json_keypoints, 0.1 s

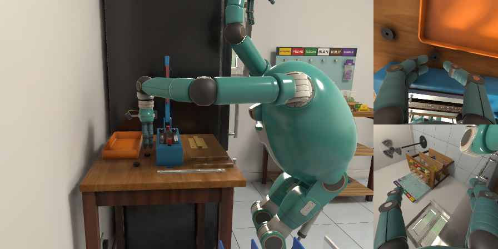R 119 -243 624, -49 -50 -71, 70 26 -66, 126, tips 0 -75 146, 12 74 147, -12 74 147. L 617 149 56, 0 1 -100, 28 -96 -1, 29, tips 0 24 145, 12 -23 146, -12 -23 146. Base. Camera 386 1253 381, 6 -97 -21, -100 -7 1
{"right": {"points": [177.9, -182.2, 709.9, 68.1, -261.6, 672.6, 170.8, -223.7, 575.8], "thumb": [0.0, -74.9, 145.6], "index": [11.5, 73.6, 146.7], "middle": [-11.5, 73.6, 146.7]}, "left": {"points": [617.1, 148.5, 175.6, 623.7, 125.6, 55.4, 609.8, 172.8, 55.7], "thumb": [0.0, 23.6, 145.2], "index": [11.5, -22.8, 146.2], "middle": [-11.5, -22.5, 146.3]}, "base": [0.0, 0.0, 0.000]}

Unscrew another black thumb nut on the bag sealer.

{"right": {"points": [177.8, -182.4, 709.8, 68.1, -261.8, 672.4, 170.8, -223.9, 575.7]}, "left": {"points": [615.6, 144.3, 227.7, 619.9, 120.9, 107.6, 610.8, 169.2, 107.9], "thumb": [0.0, 23.7, 145.1], "index": [11.5, -22.9, 146.1], "middle": [-11.5, -21.9, 146.2]}, "base": [-0.1, 0.0, 0.000]}
